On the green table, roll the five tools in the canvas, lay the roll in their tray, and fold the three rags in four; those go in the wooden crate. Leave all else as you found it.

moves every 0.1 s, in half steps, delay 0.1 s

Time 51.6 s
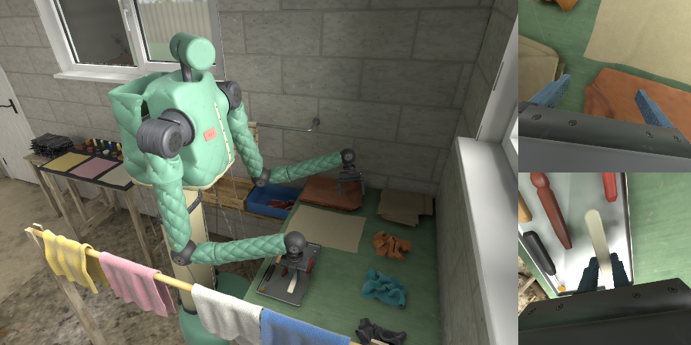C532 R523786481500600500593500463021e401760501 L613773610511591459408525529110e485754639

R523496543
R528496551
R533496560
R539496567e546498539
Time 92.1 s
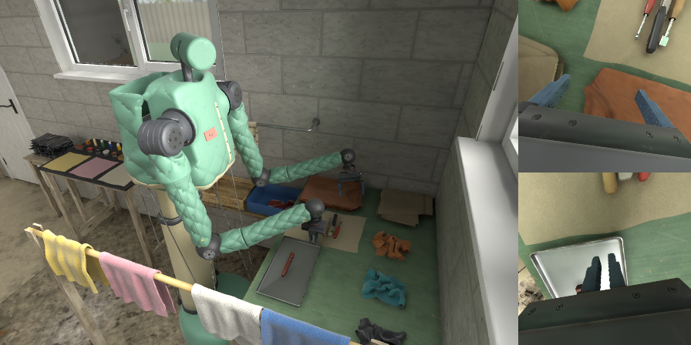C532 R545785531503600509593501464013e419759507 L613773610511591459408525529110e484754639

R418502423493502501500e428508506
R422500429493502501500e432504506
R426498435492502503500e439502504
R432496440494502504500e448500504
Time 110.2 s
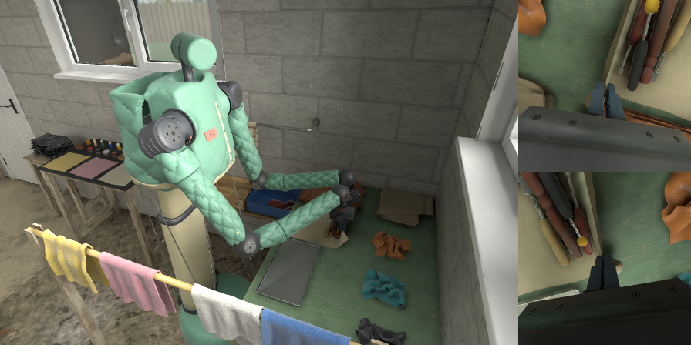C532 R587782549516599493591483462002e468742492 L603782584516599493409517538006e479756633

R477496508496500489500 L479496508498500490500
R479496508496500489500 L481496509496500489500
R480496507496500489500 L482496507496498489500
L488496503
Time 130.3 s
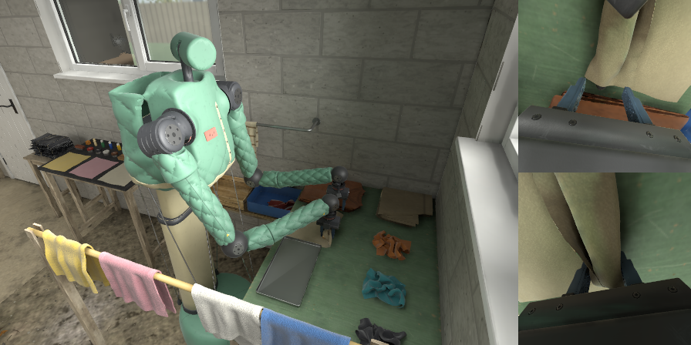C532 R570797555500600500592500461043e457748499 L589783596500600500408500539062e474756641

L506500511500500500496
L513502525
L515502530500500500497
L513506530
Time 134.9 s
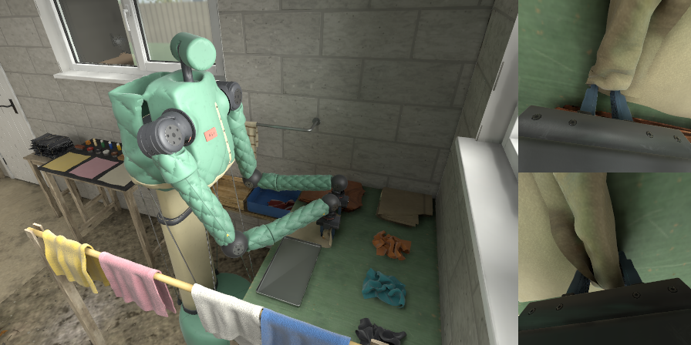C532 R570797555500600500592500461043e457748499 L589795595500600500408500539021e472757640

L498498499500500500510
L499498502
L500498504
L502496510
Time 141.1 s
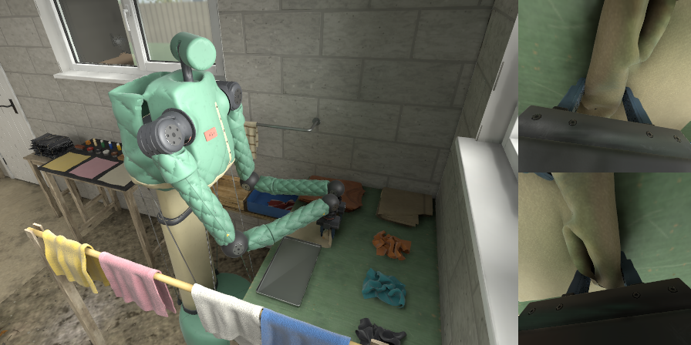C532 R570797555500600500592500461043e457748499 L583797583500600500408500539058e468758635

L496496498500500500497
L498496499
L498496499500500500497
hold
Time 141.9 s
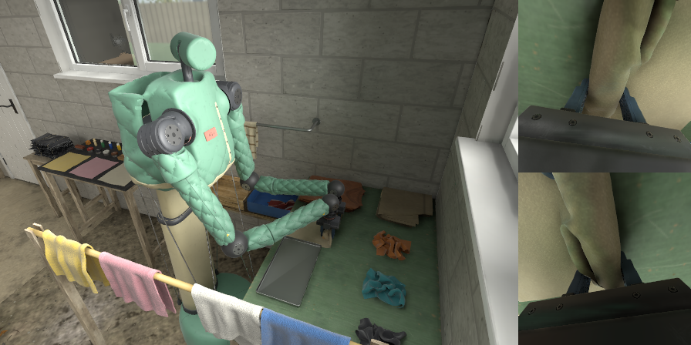C532 R570797555500600500592500461043e457748499 L583797583500600500408500539047e468758635

L498496499500500500497
hold
L498498499501500498497
hold
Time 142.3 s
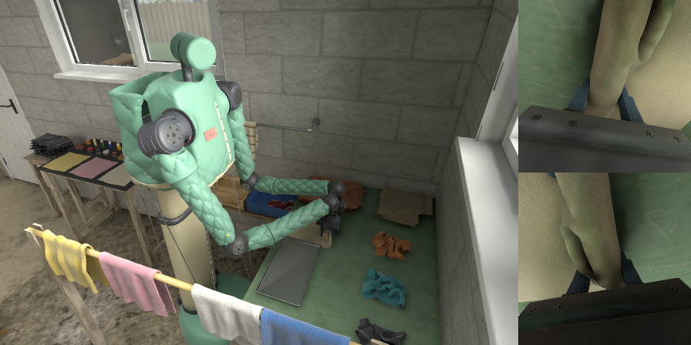C532 R570797555500600500592500461043e457748499 L583797584500600500408500539042e468758635

L498496499500500500497
R498498499 L498496499e507502488
hold
hold
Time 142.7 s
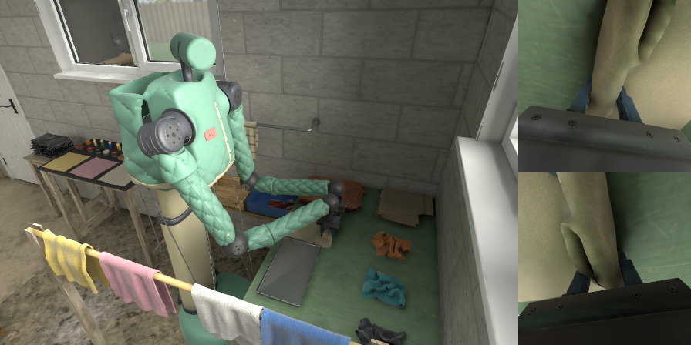C532 R570797555500600500592500461043e457748499 L583797584500600500408500539040e468758634

hold
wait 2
R498496499499500497500 L497498497499500497500
R500494500495500487500 L499494497495500487500
R500490500491500476500 L500492500491500476500
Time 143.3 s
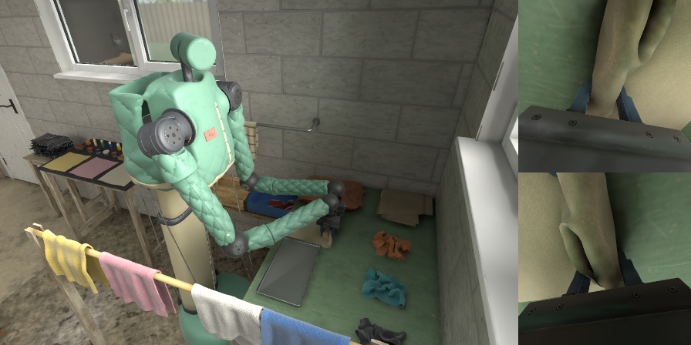C532 R571797555503600499592497461043e456749498 L583797583503600499408503539040e466758635

R499486502489500469500 L499490502487500470500
R499486502487500468500 L501486503487500468500
R499488502487500468500 L502486501487500468500
R502490501487498470500 L502488501487500468497e450500511
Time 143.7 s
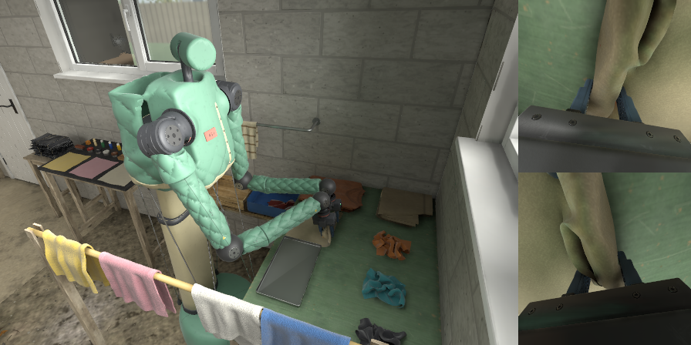C532 R571795556522597491589476462043e452750495 L583795584521597491410523538040e458759639

R501490503487498470500 L502490501487500468508
R499488502487500468500 L500490500487500468500
R498488504487500468500 L499488502487500468500
R498488504487498468500 L498488504487500468500
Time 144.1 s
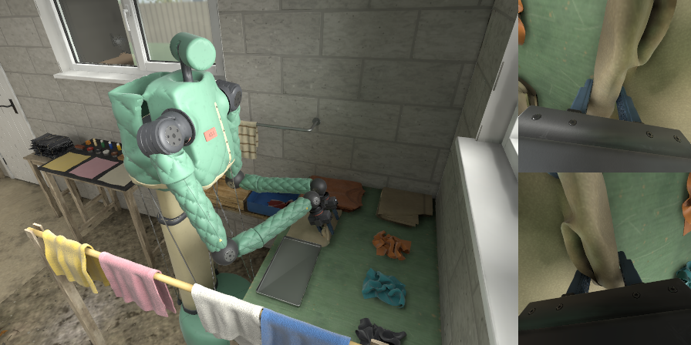C532 R571794556542589482582454465043e447752492 L584794584542589482418545535039e446758642

R497490501487498468500 L498488504487500468500e450494509
R496492500487500470500 L497490503487500468500e452494505
R497492501487500470500 L497490501487500468500e453492508
R498492504488500471500 L497492501487500468500e458492510
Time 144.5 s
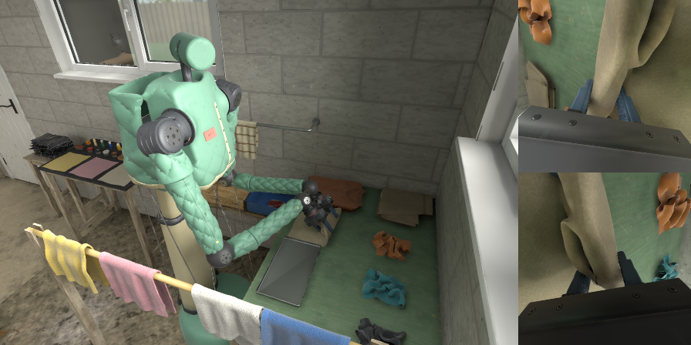C532 R571792557560575474570434471043e442753489 L584792585560576475430565530039e435757645

R497492503489500469500 L497492503487500468508e461492509
R495492502487500468500 L497492503487500468500e463492510
R495492502487500468500 L497492503487500470500e469492511
R496492505487498470500 L496492505487500470500
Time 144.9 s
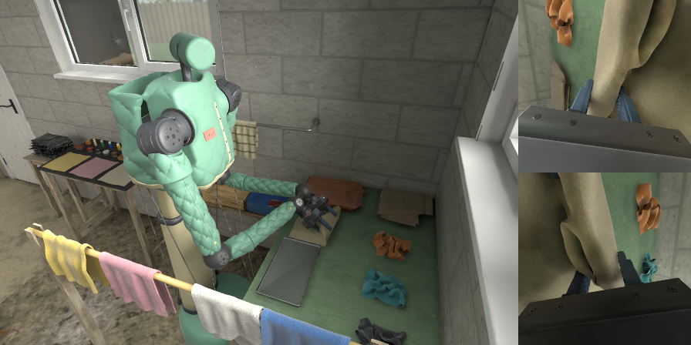C532 R571791557576556468551417478043e438754488 L584791586576556468449583522038e424754648

R496488505487498470500 L494486504486500468500
R496484505488500471500 L494482504487500470500
R495488502493500480500 L495486502493500482500
R496492500 L498492499497500492508
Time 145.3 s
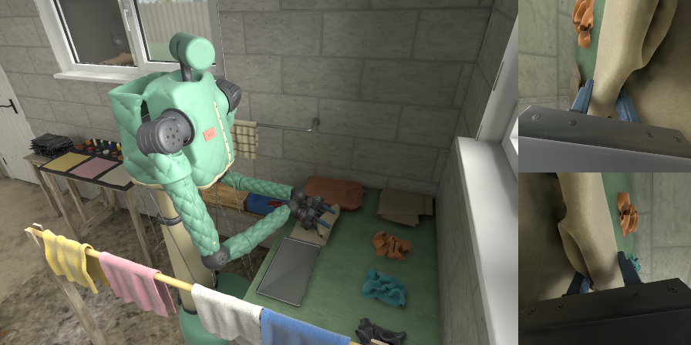C532 R571789558585539464535408484043e437754488 L583789587585539464464592515037e420753651

hold
hold
L496496498500500500508
hold
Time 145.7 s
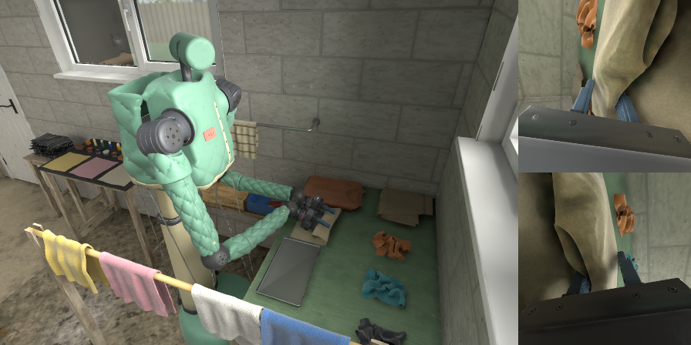C532 R571789558586537464534407485043e437754487 L583789587585537464465593515034e419753652

L498496499500500500497
L498496499
L498496499500500500497
hold
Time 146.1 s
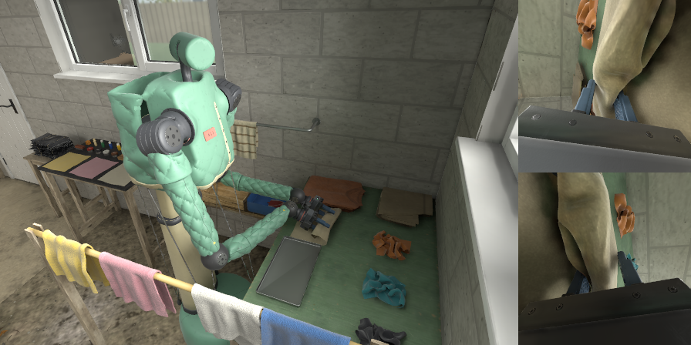C532 R571789558586538464534407485043e437754487 L583789587585538464465593514028e419753652

L498496499501500498497
hold
R498498499498500499500 L498498499500500500497
hold
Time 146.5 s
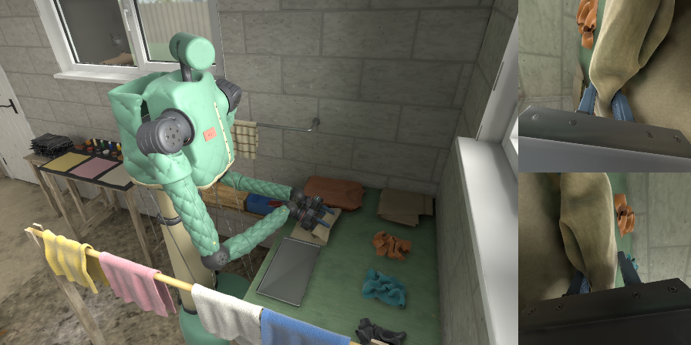C532 R571789558586537464534407485043e437754487 L583789587585537464466593515023e419753652

L498496499500500500497
hold
hold
hold
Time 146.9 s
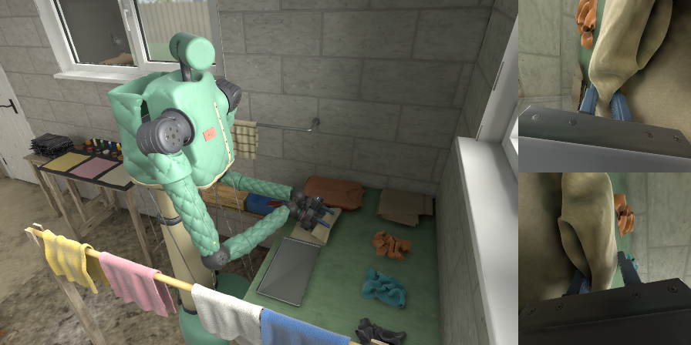C532 R571789558586537464534407485043e437754488 L583789587585538464465593515022e419753652

R498504495505500513500 L500502496504500511525
R501510492510500526500 L501510492509500524500
R504508491513500530500 L504508491513500530500
R504504491513500530500 L503506493513500530500e535514474
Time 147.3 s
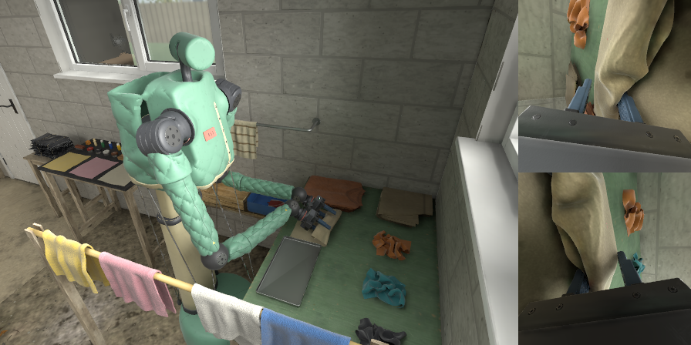C532 R571791557579551467547414480043e438754488 L584791586579550466454586520047e423754650

R504502491513500530500 L503502493513500532500
R503500493513500530500 L501502492513500532500
R501500494512500529500 L503502493513500530500
R501502494513500530500e526492505 L501504492513500530500
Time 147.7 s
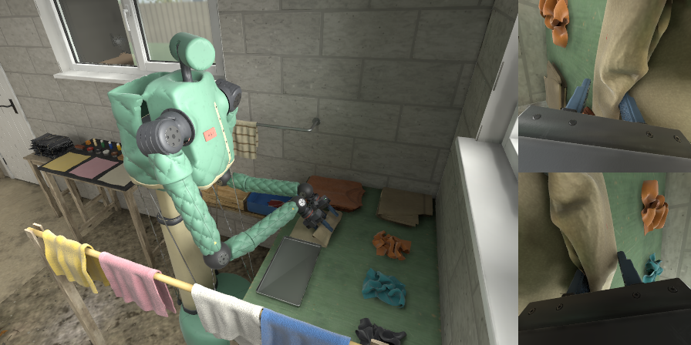C532 R572792556568568471562426474043e439754489 L584792584568567471438574526047e428756646

R501502494513500530500 L501504492513500530500
R501502492513500530500 L501504492513500532500e560510476
R499504493513500530500 L501504494513500532500
R499502491513500532500 L499502493513500532500
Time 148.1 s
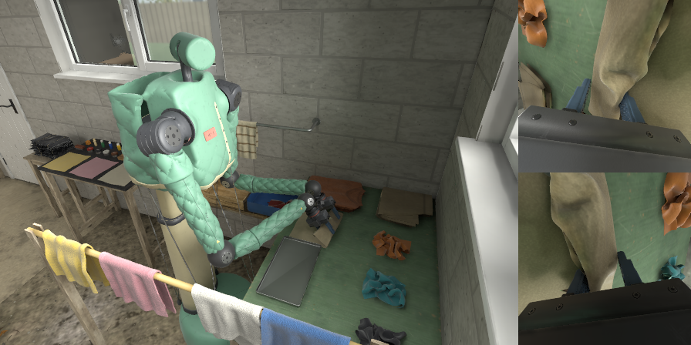C532 R573793555552583479576444468043e444752490 L585793583552583478424556532047e439758643

R499504493511500531500 L501502494513500530500
R499504493511500531500 L501504494513500530500
R499506493512500529500 L498506495513500530500e566502472
R499504493513500530500 L498504495513500532500
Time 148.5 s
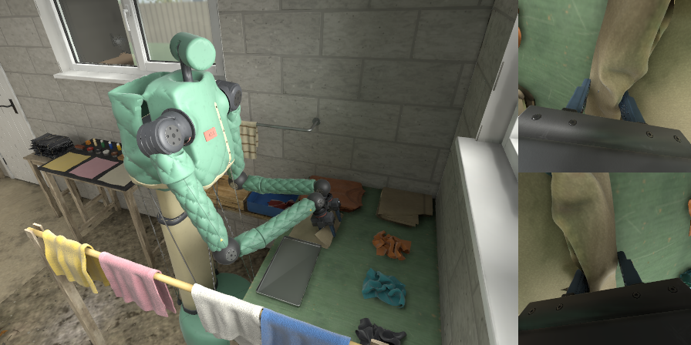C532 R573795553532594486587465464043e449751492 L586795582532594486414535537047e451759639

R498504495513500532500 L497504492513500532500
R496504494513500532500 L498504495513500530500
R495504496512500529500 L496504494513500530497
R496504494510500526500 L495504496512500529509
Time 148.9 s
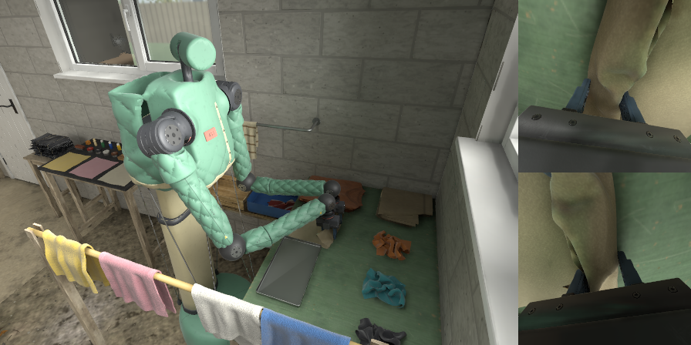C532 R573797552508600497592491462043e456748496 L585797581508600497408509539047e466758633

R497502497507500518500 L497502497507500518500
hold
R496498498
hold
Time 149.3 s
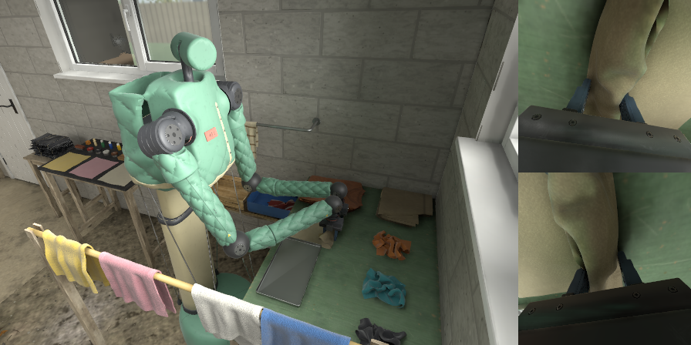C532 R573797552500600500592500461043e459747498 L586797580500600500408500539046e471758632

hold
hold
hold
hold
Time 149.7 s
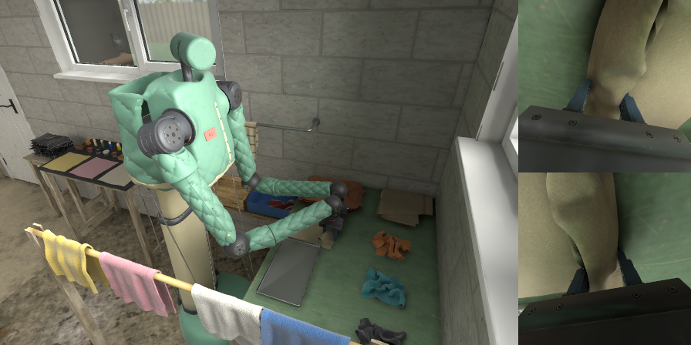C532 R573797552500600500592500461043e459747498 L585797580500600500408500539046e471758632

hold
L498496499500500500514
hold
hold
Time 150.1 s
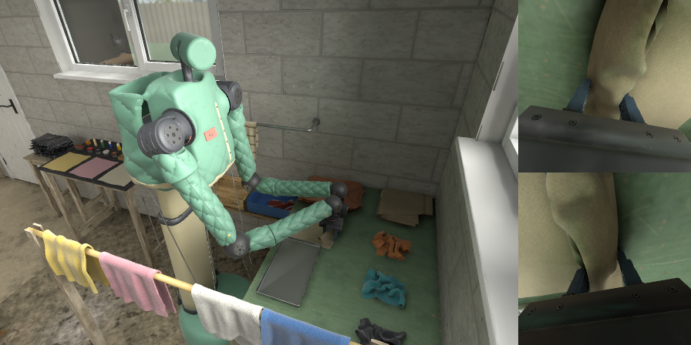C532 R573797552500600500592500461043e459747498 L585797580500600500408500539047e471758632

hold
hold
hold
L496478498e509500489
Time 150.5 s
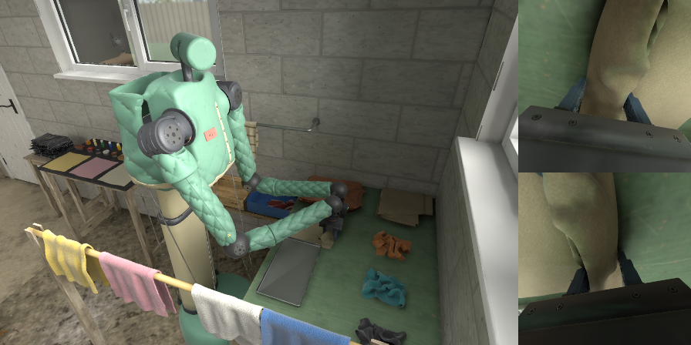C532 R573797552500600500592500461043e459747497 L585797580500600500408500539060e471758632

L496458498e512500488
L498450499
L498452499
L498458499
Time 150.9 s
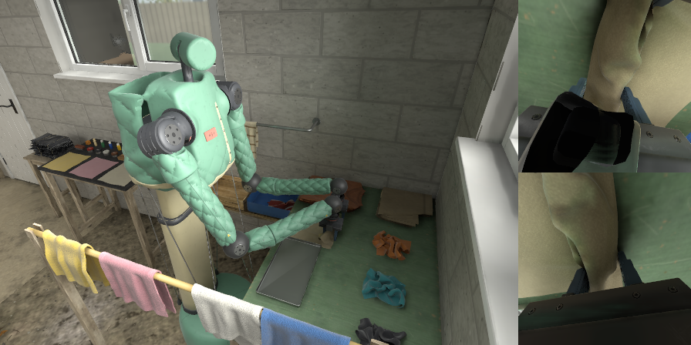C532 R573797552500600500592500461043e459747497 L585789580500600500408500539060e472758631

L498464499
L500472500
L499478502
L500484511
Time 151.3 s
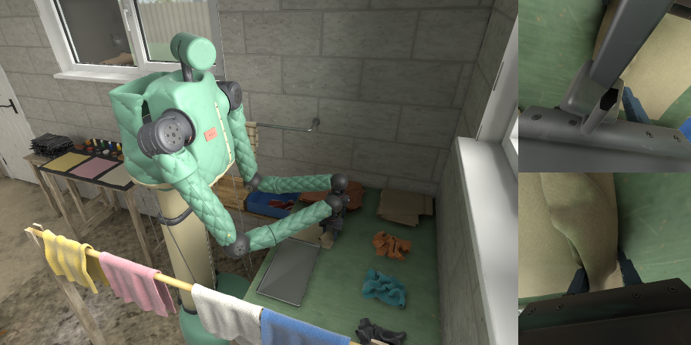C532 R573797552500600500592500461043e459747497 L586784580500600500408500539060e473758631

L499488522
L503490538e507498514
L507492555e506496522
L508494569e507494534
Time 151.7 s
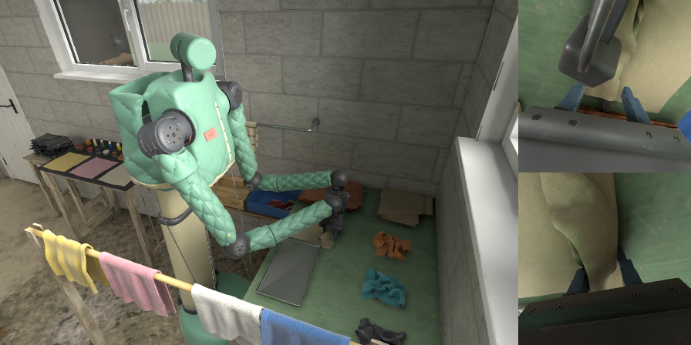C532 R573797552500600500592500461043e459748498 L587782588500600500408500539060e473757635

L508494569e508492538
L503496543e508496523
L501496518
hold
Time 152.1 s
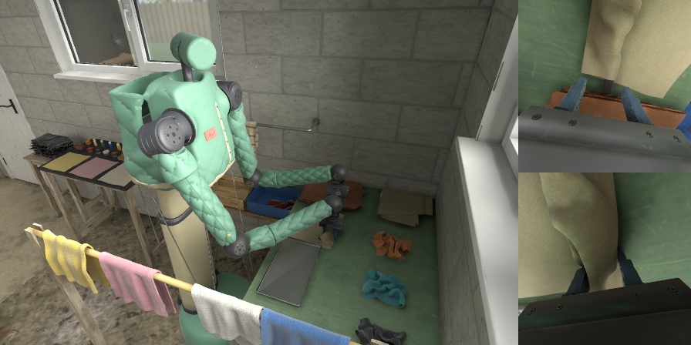C532 R573797552500600500592500461043e459748497 L588782598500600500408500539060e473756641

hold
hold
hold
L497504516500496500497
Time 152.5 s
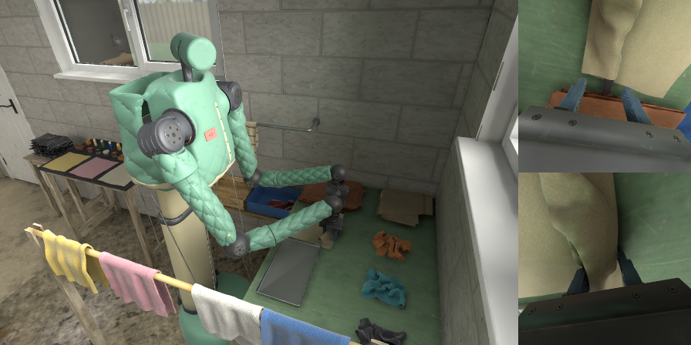C532 R573797552500600500592500461043e459748497 L588781598500600500408500539060e473756641

L500510530500494500500
L499514537500494500500
L499514532501494498497
L499516523501494498500
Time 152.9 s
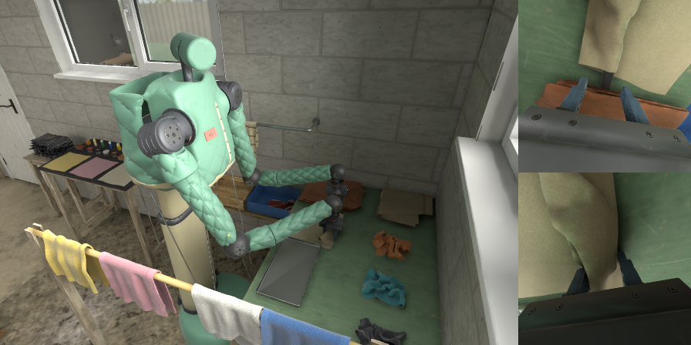C532 R573797552500600500592500461043e459748497 L589784604500600500407500536054e472756643

L498518514500494500497
L498518506
L497518501500498500497e502500490
L498518499e502500490
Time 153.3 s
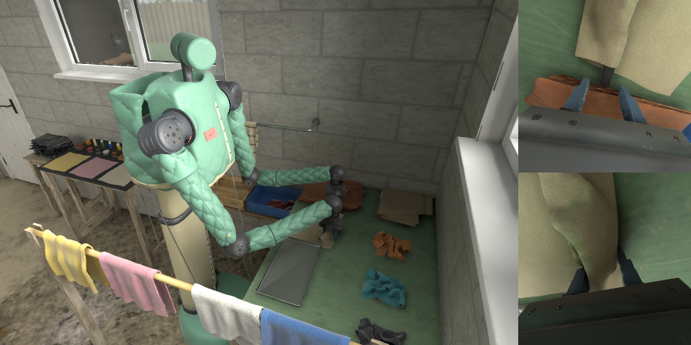C532 R573797552500600500592500461043e459748497 L589788606500600500405500533048e470756644

L498520499501500498497e503500493
L498518499
L497520501500500500497
L498522499
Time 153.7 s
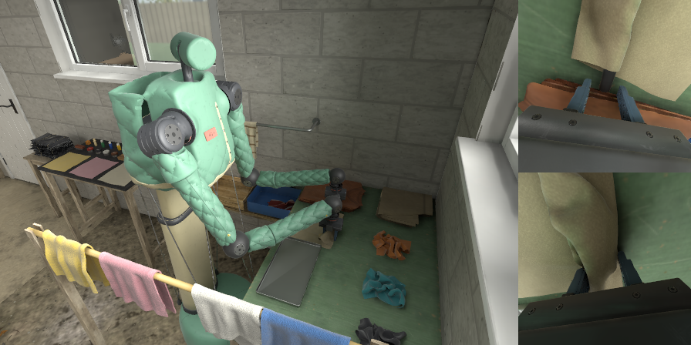C532 R573797552500600500592500461043e459747497 L589793606500600500405500532042e469757643

L498522499500500500497
L498512499
L498500499500500500497
L498496499
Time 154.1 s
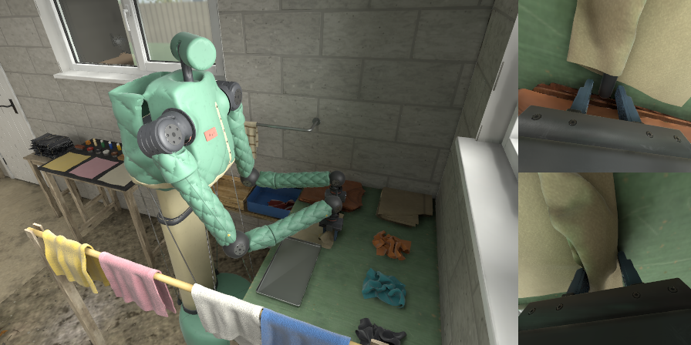C532 R573797552500600500592500461043e459747497 L589797606500600500405500532036e468757643

hold
L498496499501500498497
hold
L496496498500500500497
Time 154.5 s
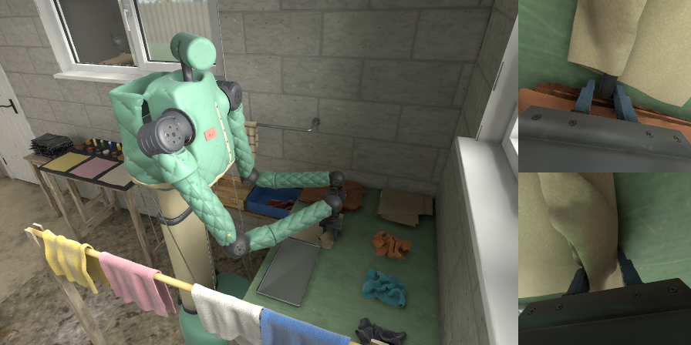C532 R573797552500600500592500461043e459747497 L589797606501600500405501532033e468757643

hold
L498498499500500500497
hold
L498496499500500500497
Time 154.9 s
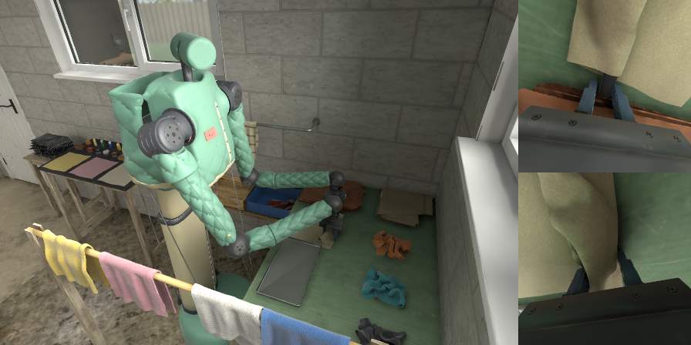C532 R573797552500600500592500461043e459747497 L589797606500600500405500532027e468757643

hold
L498496499500500500497
hold
L498496499500500500497
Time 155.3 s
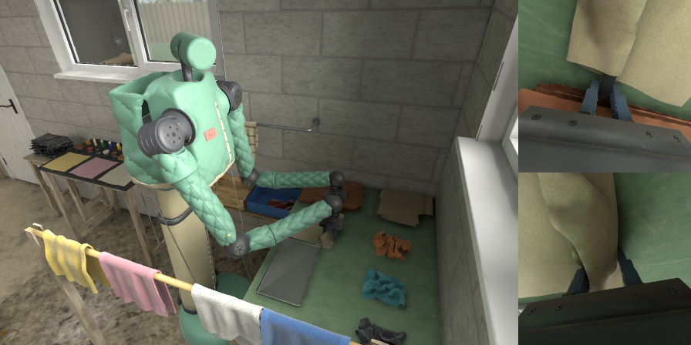C532 R573797552500600500592500461043e459747497 L589797606500600500405500532021e468757643

hold
hold
hold
L494496493
L492496488
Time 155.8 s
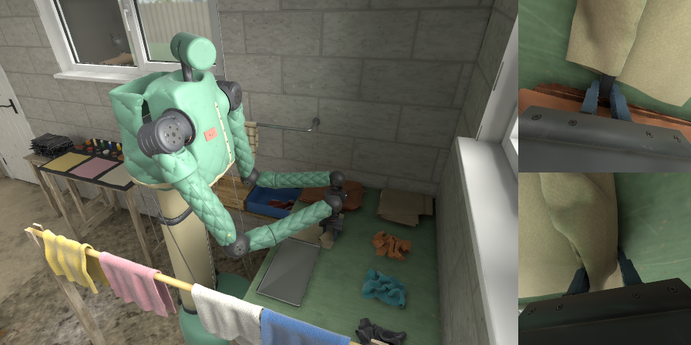C532 R573797552500600500592500461043e459747497 L589797606500600500405500532020e468757643

L492496483
L494494484
L494494484
L494494484
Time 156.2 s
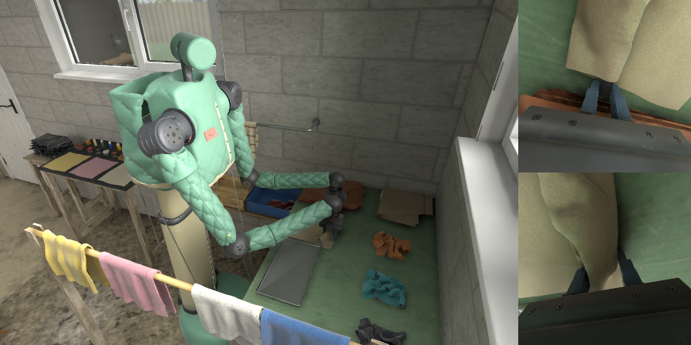C532 R573797552500600500592500461043e459747497 L588797604500600500405500532020e468757642

L494494484
L493494486
L493496491
Le506502487
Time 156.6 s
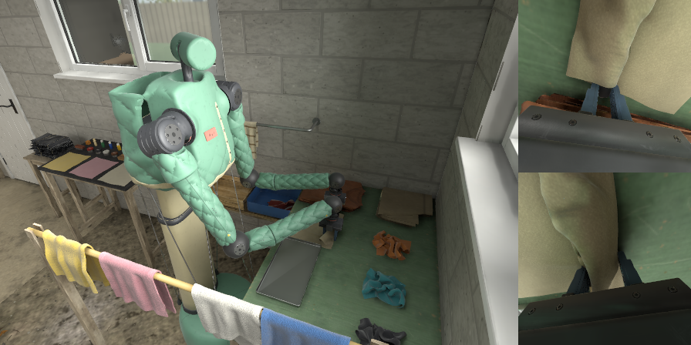C532 R573797552500600500592500461043e459747497 L587796601500600500405500532020e468757641

hold
hold
hold
hold
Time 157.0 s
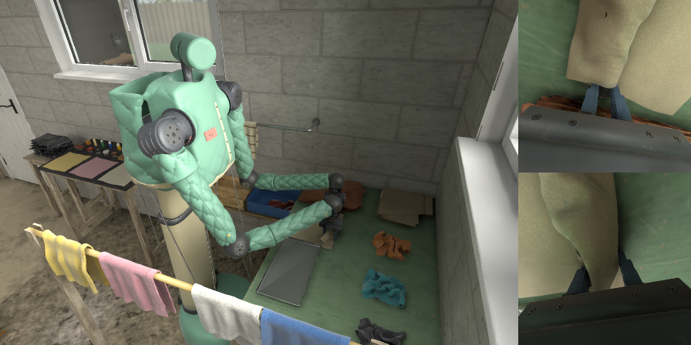C532 R573797552500600500592500461043e459747497 L587796600500600500405500532020e467757639

L498496499501500498509
hold
hold
hold
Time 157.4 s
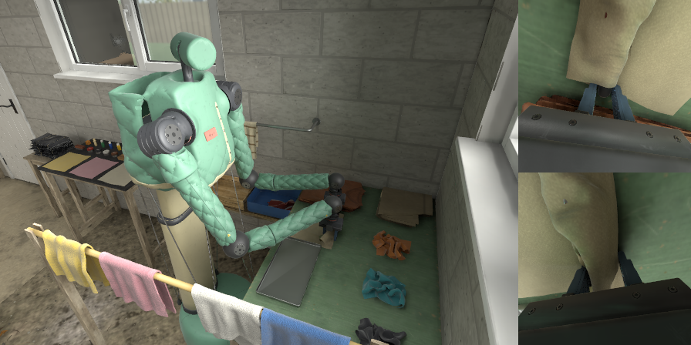C532 R573797552500600500592500461043e459747497 L587796600501600500405501532029e467757640

hold
L499498502
L499498506
L502498512
